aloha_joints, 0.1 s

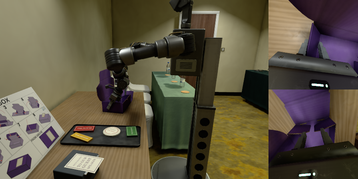R joints 86 12 -108 90 -67 -4 78, 513 -84 903, 1 7 -100, -100 1 -1, 49. L joints 79 17 -114 99 -59 -43 -12, 549 122 860, 48 -1 -88, -2 -100 0, 35. Torso joints 816. Base. Camera 147 1204 1299, 19 -95 -26, -98 -20 1
[1.381, 0.292, -1.984, 1.734, -1.030, -0.748, -0.215, 0.32, 1.497, 0.217, -1.884, 1.568, -1.174, -0.065, 1.360, 0.45, 0.816, 0.000, 0.000, 0.000]

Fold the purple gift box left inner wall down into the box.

[1.381, 0.314, -1.989, 1.724, -1.006, -0.741, -0.249, 0.23, 1.487, 0.213, -1.891, 1.550, -1.167, -0.062, 1.347, 0.45, 0.816, 0.000, 0.000, 0.000]
